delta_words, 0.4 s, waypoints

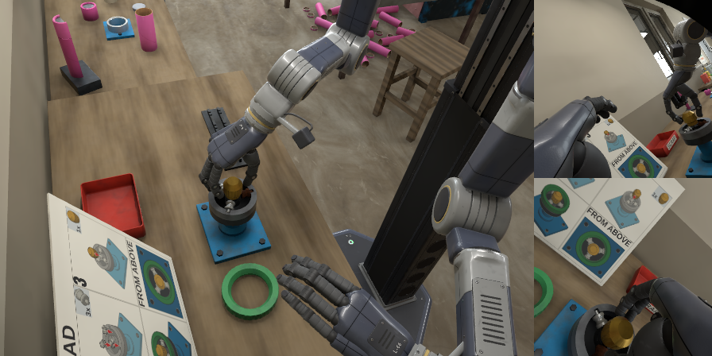R -25 621 524, 1 100 -1, -92 1 -40, 42, tips 15 18 124, 24 75 125, 6 75 125, -10 41 66, -21 39 59. L 109 555 266, -53 65 54, 58 74 -33, 96, tips 15 26 114, 21 -121 115, 4 -121 116, -13 -121 112, -29 -118 92. Base. Camera 761, 5 75 66, 100 -6 0

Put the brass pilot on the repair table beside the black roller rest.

R down 1 near 1 tipaway 1 cw 48 close 1t500500500i500499500m500500500r500500500l500500500 L right 0t500501499i500500500m500500500r500500500l500500500 B500500500
